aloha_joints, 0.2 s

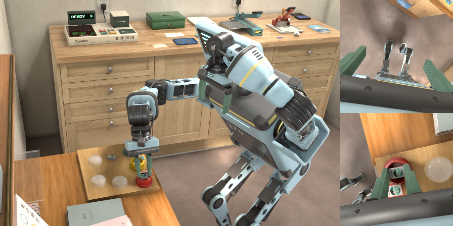R joints 135 5 -83 54 -80 82 -21, 657 34 62, 11 34 -93, 95 -31 0, 27. L joints 170 22 -83 82 131 -115 73, 421 97 308, 0 0 -100, 0 -100 0, 110. Torso joints 256. Camera 1266 950 934, -53 -69 -49, -81 59 5
[2.963, 0.379, -1.445, 1.431, 2.279, -2.012, 1.267, 1.00, 2.352, 0.082, -1.450, 0.947, -1.389, 1.428, -0.374, 0.25, 0.256]

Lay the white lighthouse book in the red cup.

[2.963, 0.379, -1.445, 1.431, 2.279, -2.012, 1.267, 1.00, 2.352, 0.083, -1.450, 0.948, -1.390, 1.428, -0.374, 0.31, 0.256]
